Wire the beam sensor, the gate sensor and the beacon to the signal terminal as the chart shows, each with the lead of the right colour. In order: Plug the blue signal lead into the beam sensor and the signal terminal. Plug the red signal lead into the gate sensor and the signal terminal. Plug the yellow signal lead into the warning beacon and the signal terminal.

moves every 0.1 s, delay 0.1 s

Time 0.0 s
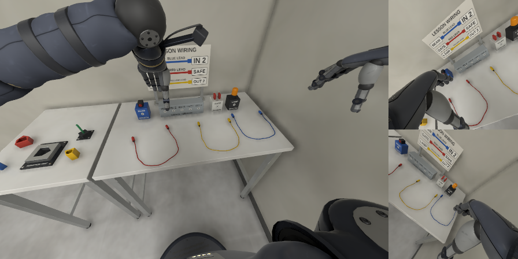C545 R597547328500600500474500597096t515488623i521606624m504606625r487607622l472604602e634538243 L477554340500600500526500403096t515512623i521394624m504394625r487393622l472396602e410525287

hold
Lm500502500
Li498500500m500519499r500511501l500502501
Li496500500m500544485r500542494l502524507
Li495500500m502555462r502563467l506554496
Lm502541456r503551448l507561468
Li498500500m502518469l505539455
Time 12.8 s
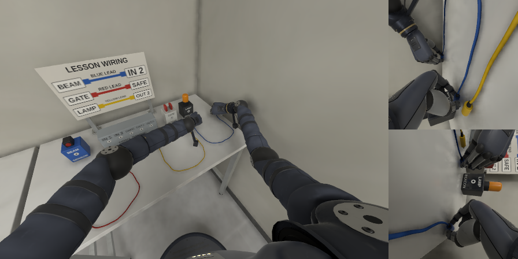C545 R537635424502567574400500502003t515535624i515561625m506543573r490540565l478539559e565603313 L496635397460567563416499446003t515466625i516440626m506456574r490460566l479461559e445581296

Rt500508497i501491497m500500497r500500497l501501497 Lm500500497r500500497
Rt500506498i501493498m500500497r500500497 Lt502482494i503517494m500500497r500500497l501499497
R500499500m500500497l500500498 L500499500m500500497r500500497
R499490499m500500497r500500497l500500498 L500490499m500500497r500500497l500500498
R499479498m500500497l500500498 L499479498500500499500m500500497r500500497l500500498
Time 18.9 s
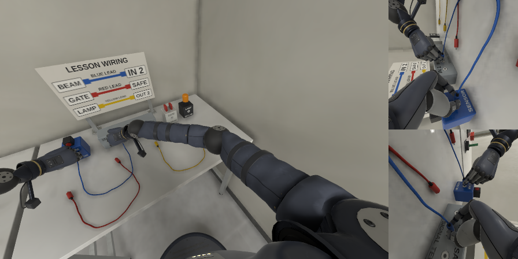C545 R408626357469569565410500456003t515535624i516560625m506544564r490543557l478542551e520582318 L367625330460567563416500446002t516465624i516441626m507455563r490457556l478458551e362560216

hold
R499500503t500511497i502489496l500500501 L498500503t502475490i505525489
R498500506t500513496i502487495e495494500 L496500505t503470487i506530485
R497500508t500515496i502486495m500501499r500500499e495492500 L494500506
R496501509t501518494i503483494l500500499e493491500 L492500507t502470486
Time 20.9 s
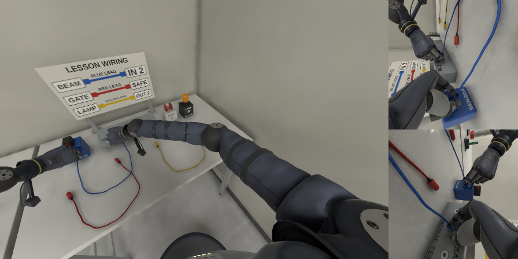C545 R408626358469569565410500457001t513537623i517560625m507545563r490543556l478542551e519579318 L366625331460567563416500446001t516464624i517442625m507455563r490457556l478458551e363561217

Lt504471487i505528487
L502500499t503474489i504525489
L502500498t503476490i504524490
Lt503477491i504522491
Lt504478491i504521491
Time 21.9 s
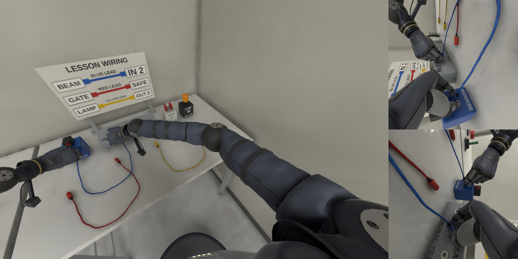C545 R408626358469569565410500457001t514537624i518560625m507545563r490543556l478542551e519579318 L367626331460567563416500446002t515465625i516441626m507455563r490457556l478458551e363561216

R501499498t499498500i499502500 Lt501502500i501498500
Rt500497500i500503500 Lt501503499i501497499
R500498499t500496500i500503500 L501498499t501503499i501496500
R500497499t501491500i499507500m500499505r500500503l501498504 L500497499t500509500i499492500m500501505r500502504l500501501
R502493497i498504500m500498507r500499504l501499503 L501493497t499507500i498494500m500501506r500501504l501502505
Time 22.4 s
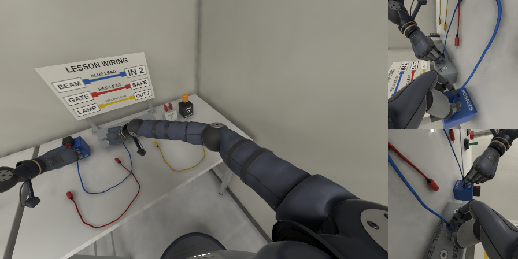C545 R408625358469569565410500456008t513532624i517565626m507545563r490543556l478542551e519579318 L367625331460567563416500446008t516469624i518436626m507455563r490457556l478458551e362561216

R504487495t502494501m500498507r500498507l501498506 L503487495m500500506r500502507l500501504
R506479491i499501500m500500506r500499504 L506479491m500500506l500501503
R507474489t501499500m500500502r500501503l500500503 L507474489i499500500m500500505r500500503l500500502
R507475490m500500502r500500502l500500502 L507475490i499500500m500500502r500500502
R506480492m500500502r500500502 L506480492m499500502r500500502l501500502
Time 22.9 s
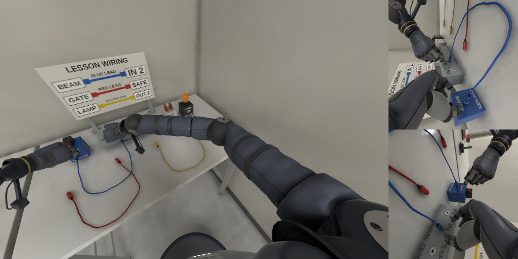C545 R410615354469569565410500456017t515525624i515569626m507543572r490542563l478540557e523575321 L369615327460567563416500446016t515475624i515431626m507456573r490459563l478460556e363557211

R503489496 L503490495r500500502
Rr500499501l501500501 L501497499r500500502l500500502
Rm500500501r500499501 Lm500500501
hold
R501500498r500500501 L501500499
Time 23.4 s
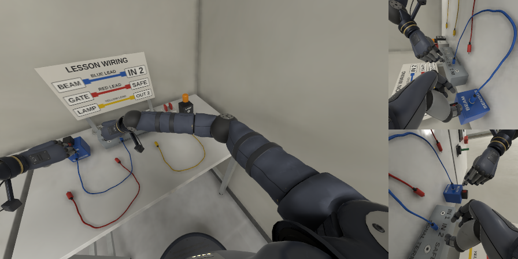C545 R411611352469570565410500456017t515525624i515569626m507543574r490540565l479539559e526573323 L370611325460567563416500446016t515475624i515431626m506456574r490459566l478460559e363556207

R501500494500498500500 L503500491500498500500l501501501
R501501489500495500500 L506501482500495500500
R501502482501492501500e506498503 L509501473500493500500
R501502477501490501500e507499503 L511502466500491500500
R501502476501490501500 L512503462500489500500
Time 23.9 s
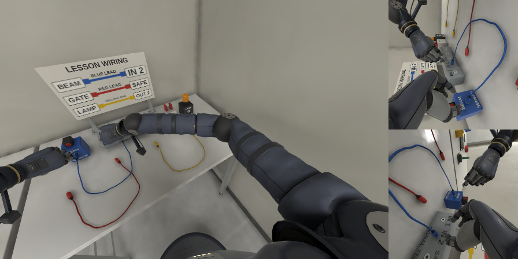C545 R411612346462569562414500448017t515525624i515569626m507543574r490541566l479539559e527573323 L373612315455567559420500439016t515475624i515431626m506456574r490459566l479461560e364555200

R501504475501489501500e503503501 L513504462500489500500e511501466
R501508476500489500500 L512508464499489500500e513505468
R500512478500490500500e501502500 L511511466500489500500e513508471
R499517484500492501500e501508498 L508517474500492500500
R499520490500495501500 L504520485500495500500
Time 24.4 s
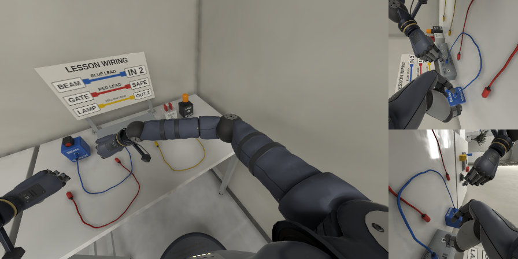C545 R411616333450567555426500433017t515525624i515569626m507543574r490541566l479539559e530574324 L379616295444567549435500424016t515475624i515431626m506456574r490459566l479461560e370556183

R499520496500497500500 L502520493
R499516500 L500516499
R500510501 L499511500
L500504500
hold
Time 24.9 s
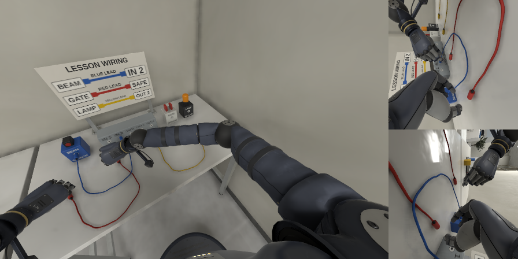C545 R410625331448567553429500430017t515525624i515569626m507543574r490541566l479539559e530579322 L379624292442567547437500423016t515475624i515431626m506456574r490459566l479461560e371559181

hold
R500506501 L500506501500499500500e497498506
R499513501 L500513501e495497510
R499516501 L500517500500499500500e495499511
R500516501 L500517500e495499511
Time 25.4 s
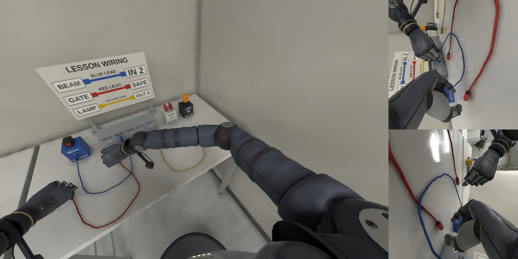C545 R410628332448567553429500430017t515525624i515569626m507543574r490541566l479539559e529581322 L379628292442567546438500422016t515475624i515431626m506456574r490459566l479461560e370559184

R501515500501500500500 L500515500e495498511
R500511500 L501511500
R500506499
L500501500
hold
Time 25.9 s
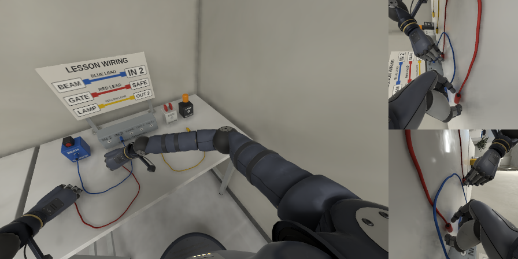C545 R410634332448567553429500430017t515525624i515569626m507543574r490541566l479539559e528584320 L379634292442567546438500422016t515475624i515431626m506456574r490459566l479461560e368559188

hold
R500501501t500503500i500495500 L500501500t500497500i500505500
R500502501t500504500 L500503500t500496500
R500503500t500504500i500494500 L500503500t500496500i500506500
R500503499t500504500i500494500 L501502500t500496500i501506500e498498503
Rt500503500i500494500 L501501500t500497500i501506500e498497504
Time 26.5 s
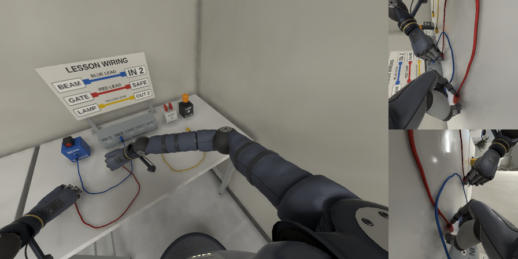C545 R410635332448567553429501430011t515528624i515565626m507543574r490541566l479539559e528585320 L379635292442567546438500422011t515472624i515436626m506456574r490459566l479461560e368559189

Rt500503500i501493499 Lt500497500i501506500e499498502
Rt500503500i501492499 Lt500496500i501507499
Rt500504500 Li501508499
Rt500502500i500496499 Lt500498500i501505499
Rt501509497i502490496m500500498r500500498l500500499 Lt501492497i502511496m500500498r500500498l500499498
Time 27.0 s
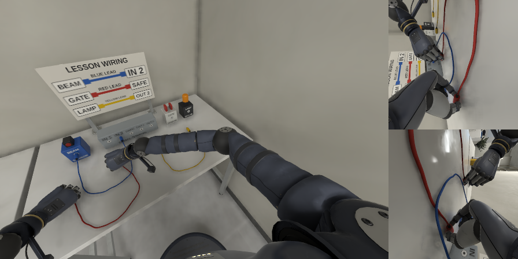C545 R410635331448567553429500430005t515531624i516559626m507543574r490541566l479539559e528585320 L379635293442567546438500422005t515468624i516441626m506456574r490459566l479461560e367558190

Rt502515495i503484494m500500497r500500497l500500497 Lt502485495i503516493m500500497r500500497l501500497
Rt502516494i503483493m500500497 Lt502483494i503518493m500500497l501500497
Rt501516495i503482493m500500497r500500497 Lm500500497r500500497l501500497
R501494501m500500497r500500497l501501498 L499494500t501483494m500500497r500500497e500496498
R501484502m500500497l501501498 L498484502m500500497r500500497l500500498e501493494
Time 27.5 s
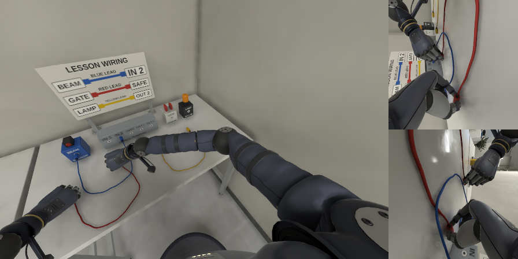C545 R410635332448567553429500430002t515533624i516558625m507543571r490540563l479539556e528585320 L379635293442567546438500422003t515467624i516443626m506456571r490460563l479461556e367558190

R500470501t501513496i502486495m500500497r500500497l501501498e501493504 L498471505t501487496i502514495m500500497r500500497l500500498e503492491
R500461500499500500500t501508498i502492497m500500497l500500498e503480509 L497461507t501492498i501509497m500500497l500500498
R501454500499501500500t500507498m500500497r500501497l500500498e502472511 L497455509t501493498i501508497m500500497r500499497l500499498
R501451501m500500497l500500498e502473509 L496452512m500500497
R505452503t501507498i501492498m500501498l500501498e506475508 L499452516t501492498m500500497l500499499
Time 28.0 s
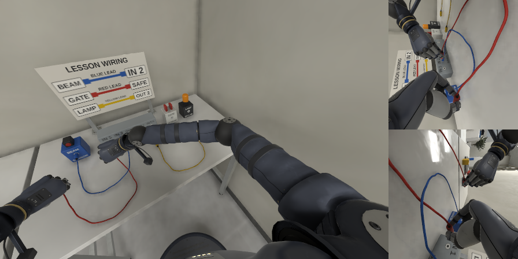C545 R410618332448567553428500430003t515532624i516558625m507544566r490541559l479540553e530576324 L378618296442567546438500422004t515468624i516443626m506456566r490460559l479460553e369553185

R511454507500501500500r500501499e510475508 L505453520500501500500m500499498r499499499l500499499
R523464514500502500500e522481509 L515463524500503500500
R536477520500503500500e534488509 L525477526500505500500r500499499
R543489524500503500500t501509498i501491497m500500499r499501499e541493508 L532488526500505500500r500499499
R545497525500503500500t501510497i501489496 L535496525500505500500
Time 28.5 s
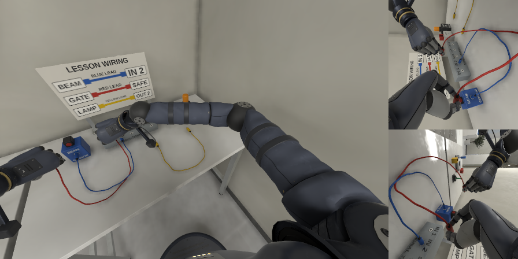C545 R421597338450567555426500433004t515532624i516558626m507544564r490542557l478541551e540565328 L384597307444567549434500425005t515468624i516443625m506455564r490458557l478459552e366553193

R545501525499504500500t501512496i502487495 L535500524500506500500
R544501525499504500500t501514496i502485495 L534501523500506500500
R545501525500503499500m500501499 L534501523500506500500
R545501525500503499500t501509498i502491497 L535501524501506500500
R545502526500504500500t501507498i502492497e538499493 L535501524501506500500
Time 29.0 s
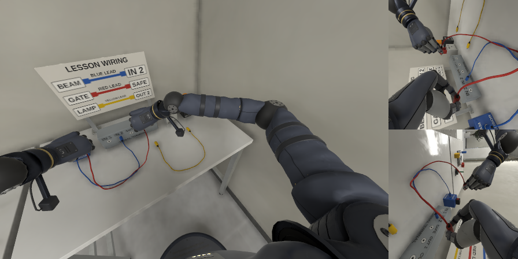C545 R446596352454567558422500438003t515533624i516557626m507545563r490543556l478541551e564565329 L403596321450567554426499432005t515468624i516443625m506455564r490458557l478459552e362556215

R545501526500504500500i501492497m500500501 L535501523500506500500
R545501525500504500500 L535502523500506500500
R544503525500504500500t500507498 L534503523500506500500
R540509528500503500500 L530509526500505500500
R534517531500503499500 L525517529500505500500
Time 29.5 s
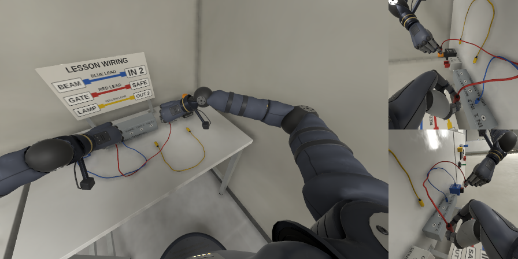C545 R471597366458567561417500444004t516532624i516558626m507545563r490543556l478541551e583567323 L423598334456567560419500441005t515468624i516443625m506455564r490458557l478459552e365561239

R520528532500503499500e501513497 L513528530500504499500t501491498
R504537530e488517501 L500537529501503499500t501489497i501509497l500499500
R493541526e479521503 L491540526t501487496i502511496m500500499
R487538523t500509498i502491497e474522503 L486539523t501485496i502513496r500499499
R487532521t500510497i502489496e472519503 L486533520500500500500t502484495i503515495
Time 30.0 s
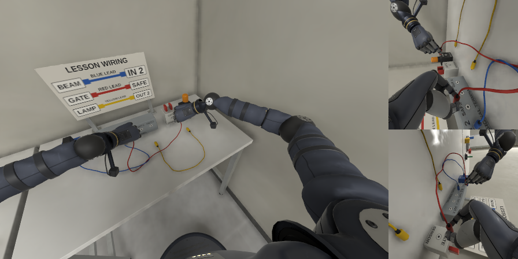C545 R479614382460567562416500446004t516532624i516558626m507545563r490543556l478541551e582576322 L428614350460567562416500446004t515468624i516443625m506455564r490458557l478458551e371570252

R488525519t500512496i502487495e474514502 L487525518t502483494i503517494
R490516516t500514496i502486495e477509502 L489516515t502483494
R491509513t501515495i503484494m500500499e481505502 L490509513t502487496i502514495l500500499
R494503508t500512496i502487495 L494503508t501492498i501509497
R498500503t500506498i501492497 L498500503t501493498i500508497
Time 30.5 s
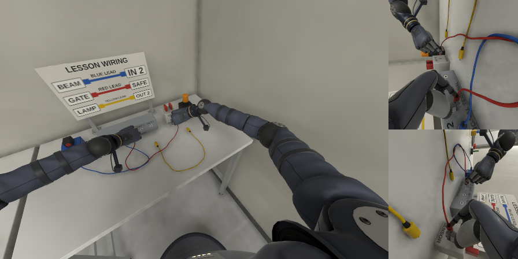C545 R473626392460567562416500446003t516533624i516557626m507545563r490543556l478541551e568583323 L422626360460567562416500446003t515467624i517443626m506455563r490457556l478458551e374574256

Li500508497l501500501
Rm500500501 Lm500500501
Lr500500501
hold
hold
hold
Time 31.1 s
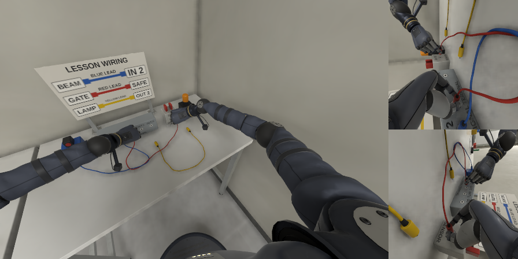C545 R473626393461567563415500447004t515532624i516557625m507545563r490543556l478541551e567583324 L421626361460567562416500446004t515468624i516443626m506455564r490457557l478458552e374574256

hold
R498500501 L501499501
R496499503 L501498503
R495499504 L500498504
R496499504 L499499504
R497500503 L498500504
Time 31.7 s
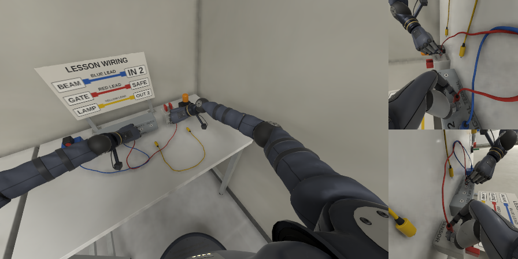C545 R471626395461567563415500447004t515532624i516557625m507545563r490543556l478541551e565583324 L421626362460567562416500446004t515468624i516443626m506455564r490457557l478458552e375573257

R498500503 L498500504
R499500503
L499500501
Rt500509498i502491497
Rt500511497i502489496
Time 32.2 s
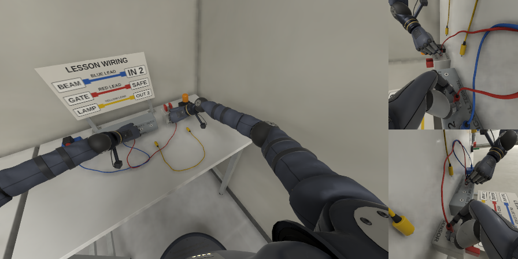C545 R470626396461567563416500446004t516532624i516557625m507545563r490543556l478541551e562583325 L420626364460567562416500446004t516468624i516443626m506455564r490457557l478458552e375573258

Rt500515496i502485495 L499500501t502488496i502511496
R498500503t501523492i504477490 L497500503t502481493i503517493r500501500l500501500
R497500506t502529487i506471485 L495500505t503475490i505524489
R497499508i506470485 L494501507t502473488i505527487r500500499
R496499509t502529487m500500499 L492501508t503471487i506530485m500500499l500499499
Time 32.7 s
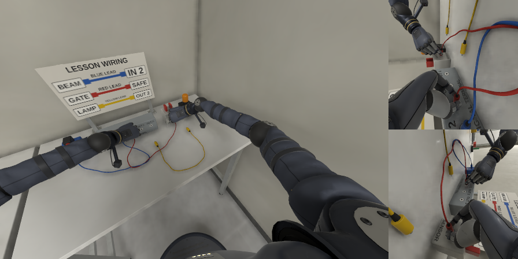C545 R469626397460567562416500446002t516534624i516557625m507545563r490543556l478541551e561583325 L420625365460567562416500446003t516466624i516443626m506455564r490458557l478459552e375573259

R496500511t501528488 L491501509
R495501512i506469484 L490502510
R495501512 L489502511t501472487
R496501511 L489502510
R496501512 L490502510
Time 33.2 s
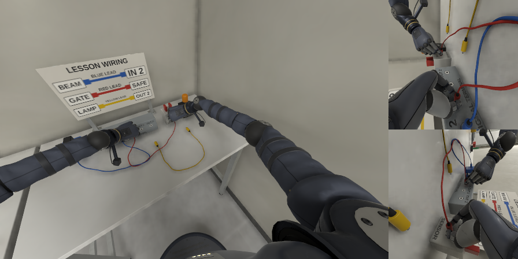C545 R468625399460568562416500446002t517534624i516557626m507545563r490543556l478541551e556582326 L418625367461568562415500447002t519466623i516443626m506455563r490457556l478458551e375572261

Lt499472488
R497502509 L492502507t500472488i506531484
R498502505 L495502504
R499501501 L498502502
R500501498t502528487 L500502500
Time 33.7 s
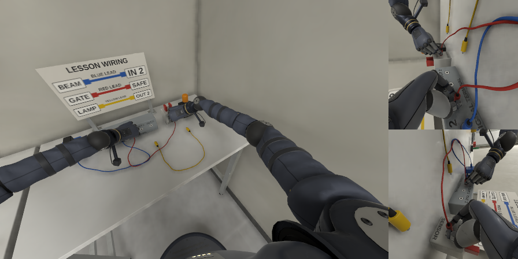C545 R469625398460568562416500446002t517534624i516557626m507545563r490543556l478541551e557582326 L419625366461567563415500447002t518466623i516443626m506455563r490457556l478458551e375572260

L500502499
R499501499
Rt502526489i505473487
Rt502525490i505475488r500501499 Lt502478492i505524489
Rt501517494i503482493l500501499 Lt501487496i503516494m500500499r499499499
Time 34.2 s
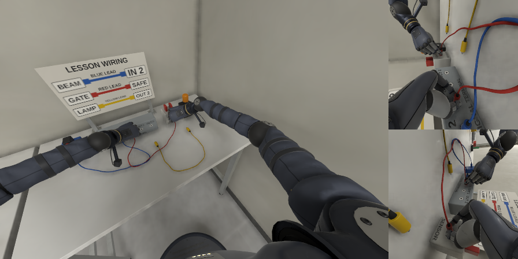C545 R469625397461567563415500447002t516534624i516557625m507545563r490543556l478541551e560583325 L419626365460567562416500446002t517466624i516443626m506455563r490457556l478458551e375573259

Rt501513496i502486495 Li503515494
Rt501512497i502487496 Li503515495
R501501499t501511497i502488496
Ri502489496
hold
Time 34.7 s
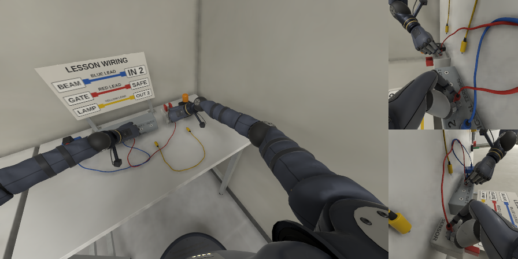C545 R469625397461567563415500447004t516532624i516557626m507545562r490543556l478542550e560583325 L419626365460567562416500446004t517467624i517443626m506455562r489456555l478458551e375573259

Rt502514496i502487495
Rt503515495i503486494
Rt503517495i503484494
R500500499t501508498i501492498 Lt501493498i500507497
R500499499t499500500i499500500 L500499500t501500500i500501500
Rt500498500i500501500 Lt500501500i500498500
Rt500497500i500503500 Lt500503500i501497500
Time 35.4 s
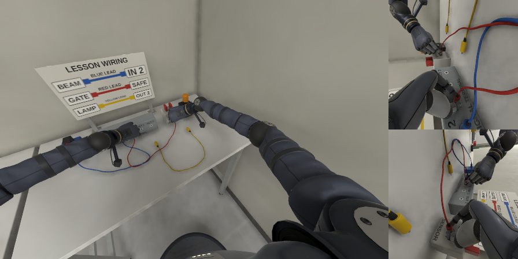C545 R469625397461567563415500447004t516532624i516558626m507545562r490543556l478542550e560583325 L419626365460567562416500446005t517468624i517442626m506455562r489456555l478458551e375573259

Rt500497500i499504500 L500499500t500503500i500496500
R501498500t500493500i499510500m500500502r500499502l500499501 Lt499508500i499490500m500500502r500501502l500501501
R502495499m500497504r501496504l501498505 L501495499t499506500m500502507r501503504l501503503
R503490496t500497500m499499505r500499505l500498504 L503490496t499503500i499494499m500502508r501503507l501502506
R504483493m499499508r500499503l501498505e515489501 L505483492t499500500i499498499m500502508r500501504l501501504
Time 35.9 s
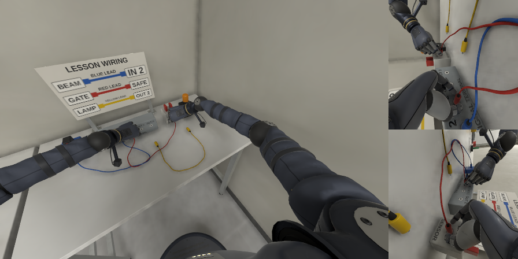C545 R470625396461567563415500447016t515525625i515567626m507544564r490542557l478541552e561582325 L419625365460567562416500446016t516475624i516433626m506456564r490458557l478459552e375572259

R506475490r500501504l500500503e519485502 L506476489m500500506r500500502l500500502
R507473489i500500499m500500505r500500504l500501503e519485501 L506474489i499500500m500500502r500500502l500500502
R507477490l500500502e516489500 L507477491m500499502
R505485493m500500502r500500502e511492500 L505484494r500500502
Lr500500502l500500502
